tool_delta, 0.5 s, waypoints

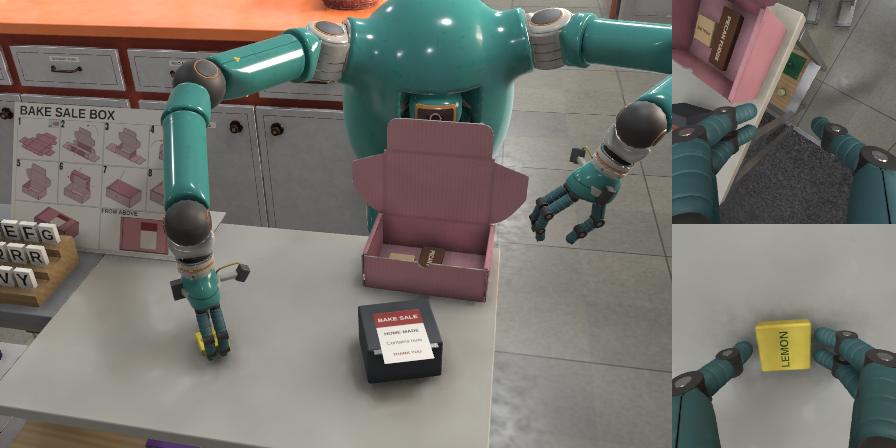R -255 824 903, 1 100 -1, 39 -1 -92, 59, tips 0 -39 146, 12 37 146, -12 37 146. L 350 705 1007, -40 91 11, 91 38 19, 52, tips 0 35 146, 12 -33 147, -12 -34 146. Base. Camera 1600, -3 55 83, 100 5 0

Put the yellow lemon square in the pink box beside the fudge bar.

R500500500500500500473t500506500i500489500m500489500 L500500500500500500501i500500500m500500500 B500500500
